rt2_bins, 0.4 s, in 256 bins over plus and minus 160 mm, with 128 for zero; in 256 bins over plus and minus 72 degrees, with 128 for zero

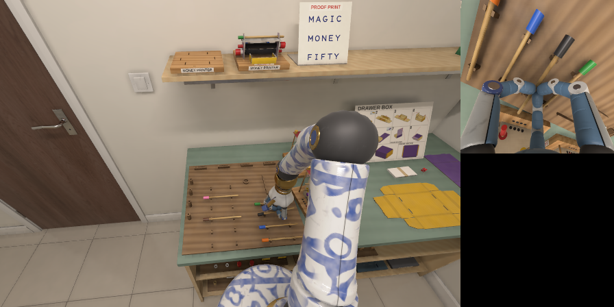R 448 -57 838, 0 -3 -100, 99 16 -1, 3, tips 0 -12 132, 7 4 133, -7 5 133. Base. Head -2 43. Camera 23 149 1563, 73 -2 -68, -3 -100 0

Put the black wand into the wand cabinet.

0 129 128 129 128 127 121 255 128 128 128 128 128 128 128 128 128 128 128 128 128 128
